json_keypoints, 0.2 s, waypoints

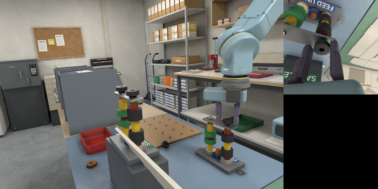R 547 -9 145, 1 0 -100, -54 84 -1, 32. Camera 981 324 344, -42 -88 -22, -89 45 -8
{"arm": {"points": [545.8, -8.9, 265.0, 561.5, -30.7, 145.1, 533.2, 13.3, 144.8]}}

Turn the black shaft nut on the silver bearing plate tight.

{"arm": {"points": [541.5, -14.1, 265.0, 565.2, -26.7, 145.1, 519.8, -0.7, 144.8]}}
